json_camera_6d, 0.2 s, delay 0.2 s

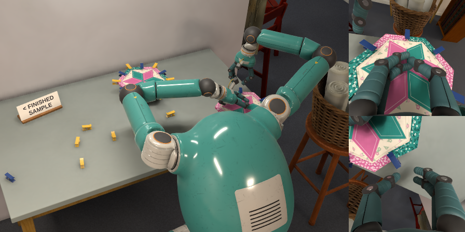R 287 -160 2114, -15 73 66, -87 -41 26, 27, tips 0 -23 146, 12 23 147, -12 21 147. L 301 -56 2028, 74 24 63, 45 52 -73, 0, tips 0 11 144, 12 -2 146, -12 5 139. Base. Camera 2182, 5 -74 -67
{"right": {"position": [0.287, -0.160, 2.114], "rotation": [-0.462, 0.543, -0.701, -0.875, -0.410, 0.259], "gripper": 0.027, "thumb": [0.000, -0.023, 0.146], "index": [0.012, 0.023, 0.147], "middle": [-0.012, 0.021, 0.147]}, "left": {"position": [0.301, -0.056, 2.028], "rotation": [0.504, -0.819, -0.275, 0.448, 0.520, -0.727], "gripper": 0.000, "thumb": [0.000, 0.011, 0.144], "index": [0.012, -0.002, 0.146], "middle": [-0.012, 0.005, 0.139]}, "base": [0.000, 0.000, 0.000]}

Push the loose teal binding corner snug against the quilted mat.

{"right": {"position": [0.234, -0.154, 2.121], "rotation": [0.009, 0.668, -0.744, -0.998, -0.043, -0.050], "gripper": 0.028, "thumb": [0.000, -0.023, 0.146], "index": [0.012, 0.022, 0.147], "middle": [-0.012, 0.021, 0.147]}, "left": {"position": [0.298, -0.048, 2.037], "rotation": [0.515, -0.815, -0.265, 0.453, 0.521, -0.723], "gripper": 0.000, "thumb": [0.000, 0.011, 0.145], "index": [0.012, -0.002, 0.146], "middle": [-0.012, -0.009, 0.146]}, "base": [0.000, 0.000, 0.000]}
